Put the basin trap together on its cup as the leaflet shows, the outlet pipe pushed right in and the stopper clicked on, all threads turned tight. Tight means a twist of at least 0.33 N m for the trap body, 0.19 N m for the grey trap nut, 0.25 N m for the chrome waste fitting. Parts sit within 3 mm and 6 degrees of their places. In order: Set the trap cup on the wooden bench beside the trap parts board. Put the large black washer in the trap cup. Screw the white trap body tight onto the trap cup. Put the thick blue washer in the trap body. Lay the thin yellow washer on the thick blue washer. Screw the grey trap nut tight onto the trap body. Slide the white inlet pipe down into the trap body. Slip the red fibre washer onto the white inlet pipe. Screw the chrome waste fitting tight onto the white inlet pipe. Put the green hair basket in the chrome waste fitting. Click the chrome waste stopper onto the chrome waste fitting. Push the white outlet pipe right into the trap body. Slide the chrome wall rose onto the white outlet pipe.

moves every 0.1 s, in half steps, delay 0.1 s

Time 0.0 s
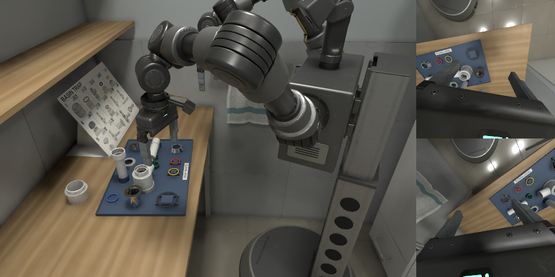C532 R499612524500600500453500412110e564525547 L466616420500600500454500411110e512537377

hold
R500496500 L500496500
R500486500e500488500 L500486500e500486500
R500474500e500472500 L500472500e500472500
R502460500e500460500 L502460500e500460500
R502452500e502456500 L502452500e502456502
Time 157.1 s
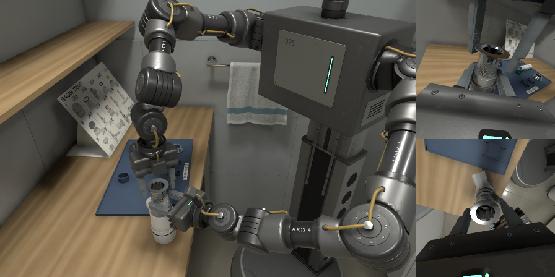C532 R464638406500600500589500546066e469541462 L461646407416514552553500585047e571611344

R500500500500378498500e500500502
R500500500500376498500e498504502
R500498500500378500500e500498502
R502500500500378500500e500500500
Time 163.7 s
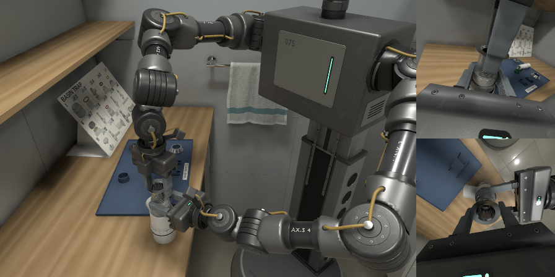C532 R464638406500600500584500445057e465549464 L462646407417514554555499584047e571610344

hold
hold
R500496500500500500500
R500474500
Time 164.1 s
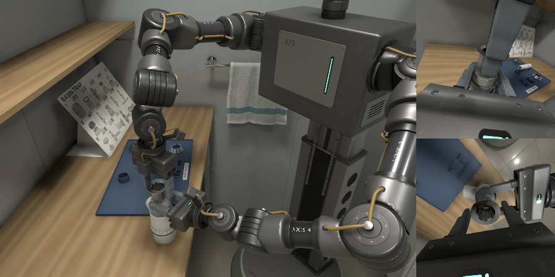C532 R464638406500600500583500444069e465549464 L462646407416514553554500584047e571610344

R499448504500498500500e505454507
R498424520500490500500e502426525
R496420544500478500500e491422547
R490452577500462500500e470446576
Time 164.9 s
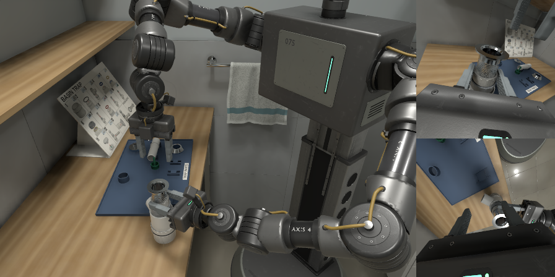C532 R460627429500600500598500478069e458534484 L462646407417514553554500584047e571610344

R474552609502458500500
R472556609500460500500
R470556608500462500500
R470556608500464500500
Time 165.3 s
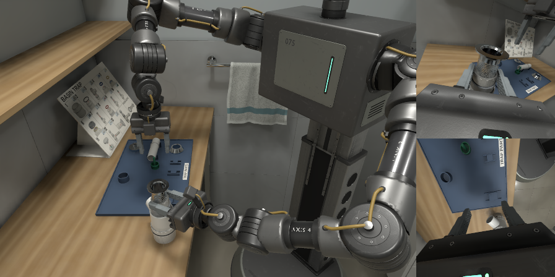C532 R455637451500600500600500507069e451539503 L462646407417514553554499584047e571610344

R470558606500466500500
R469562602500470500500
R470566598500474500500e495558591
R474566587502484500500e499566583
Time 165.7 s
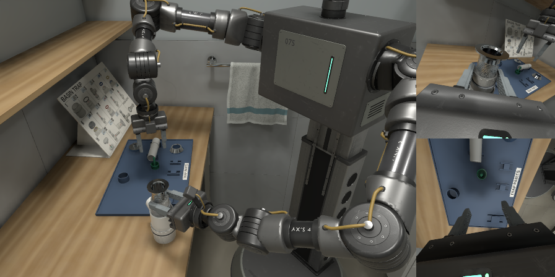C532 R449648470500600500596500528069e447547523 L462646407417514553554500584047e571610344

R479562571502492500500e503558564
R488554543e502540535
R494542519e500530512
R499524506e499520506
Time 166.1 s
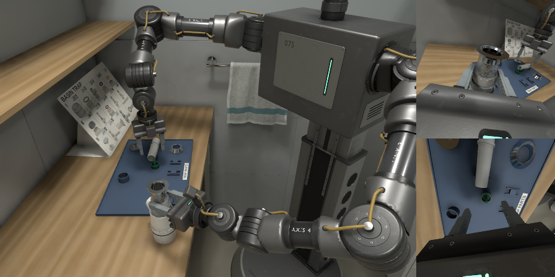C532 R445662485500600500593500536069e448558536 L462646407417514553554500584047e571611344

R500508500
hold
hold
R502510498500500500460
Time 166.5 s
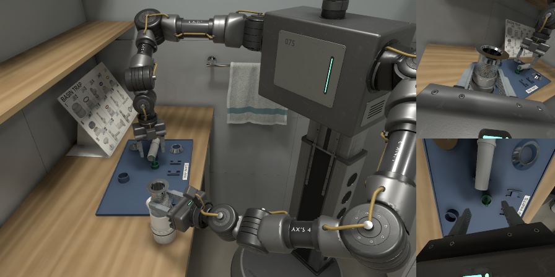C532 R445664486500600500594500535069e448561537 L462646407417514553554500584047e571610344

R502520498500500500460
R502528500498502500460
R502528500498502500469
R502524500
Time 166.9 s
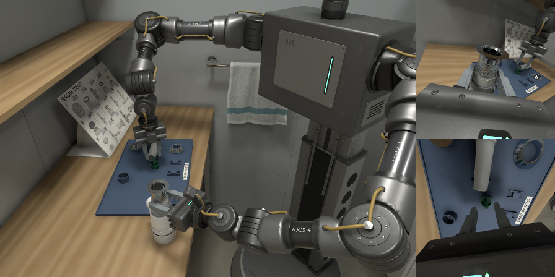C532 R445668486500600500594500535030e447563536 L462646407417514553554500584047e571610344

R502516498
hold
R500502500
hold
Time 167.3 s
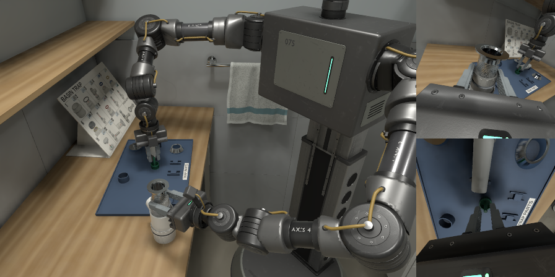C532 R445671486500600500594500535021e447566536 L462646407417514553554500584047e571610344

hold
hold
R500500500500500500487
hold
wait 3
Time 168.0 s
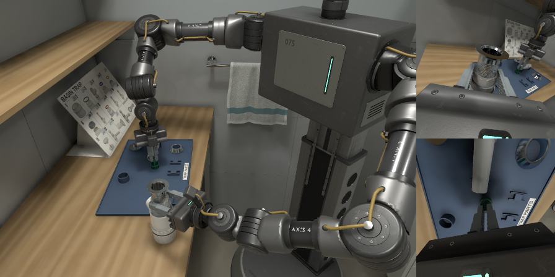C532 R445671486500600500594500535008e447566535 L462646407417514553554500584047e571610344

hold
R501486496500498500497
R501464492500496500500
R505440472500490500500
R512428445500486500500
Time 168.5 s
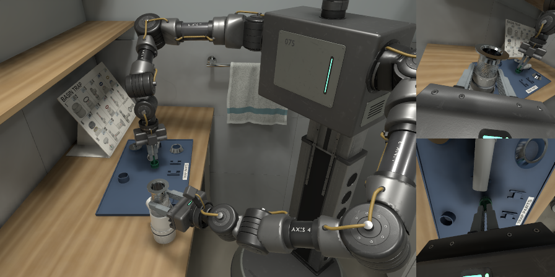C532 R445668485500600500593500536007e447564536 L462646407417514553554500584047e571610344

R517420420500482500500e496444434
R523416409502480500500
R525418407502480500500
R530418406500480500500
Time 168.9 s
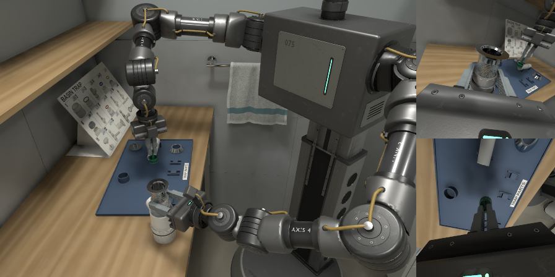C532 R448654473500600499589500545007e447554525 L462646407417514553554500584047e571611344

R532420406500480500500
R535424407500480500500
R538428403500480500500e522450413
R541432400500480500500e532444406
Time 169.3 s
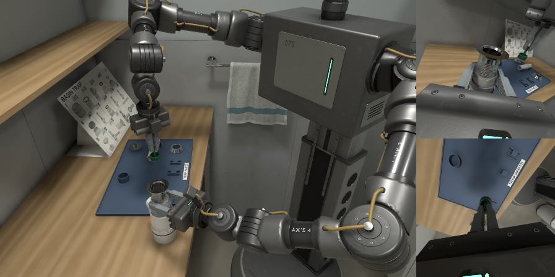C532 R455636452500600500581500559007e449543508 L462646407416514553554500584047e571611344

R544438396500480500500e542438402
R546446395500480500500e551446402
R545456390500480500500e553464400
R544470384500480500500e558482395
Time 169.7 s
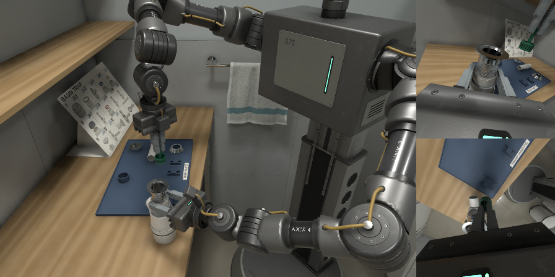C532 R463623431500600500572500570007e457532488 L462646407417514553554500584047e571610344

R539486387500484500500e560498397
R532500394e558512405
R522506413498498500500e551516422
R512506435
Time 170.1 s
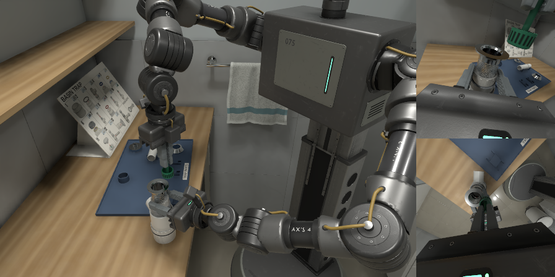C532 R471619408500600501564500577007e469531467 L462646407417514553554500584047e571610344

R505500462
R503498484
hold
hold
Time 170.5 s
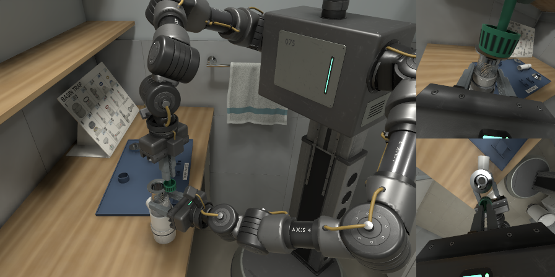C532 R473620399500600500564500577007e475532458 L462646407417514553554499584047e571610344

R486502512
R472504521
R462508530
R464510532
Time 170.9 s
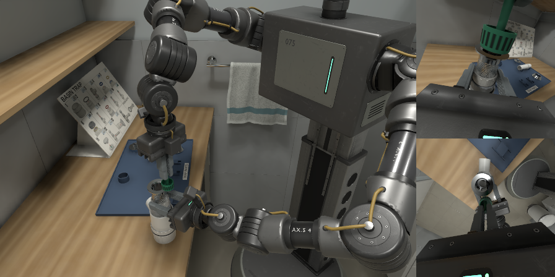C532 R471620400500600500564500577007e473533460 L462646407417514553554499584047e571610344

R469510527
R478508518
R488508510
R495508503
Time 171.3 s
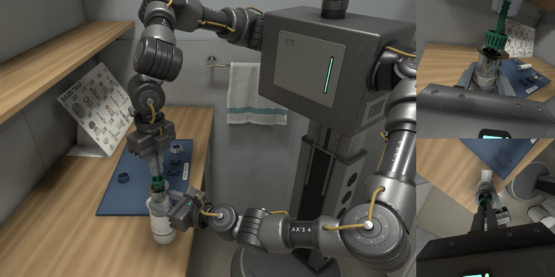C532 R465622405500600500564500577007e469533465 L462646407417514553554500584047e571610344

R500510502
R500512500
R500514500
R500516500
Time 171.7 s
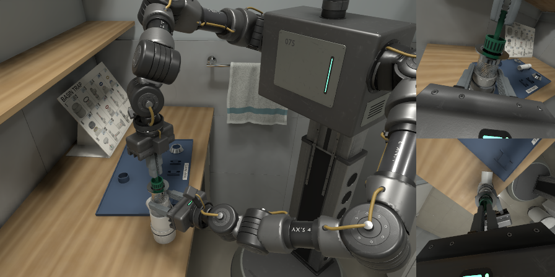C532 R464624406500600500564500577007e468535465 L462646407417514553554500584047e571610344

R500518500
R500518500
R500518500
R502518500
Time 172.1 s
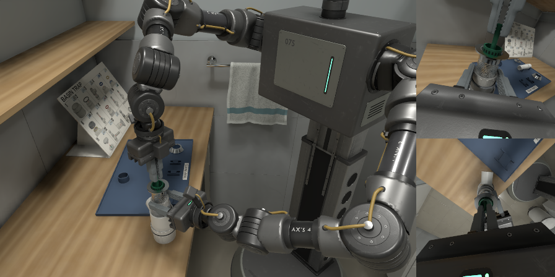C532 R464628406500600500564500577007e468537465 L462646407417514553554500584047e571610344

R500518500
R500516500
R500512500
R500508500
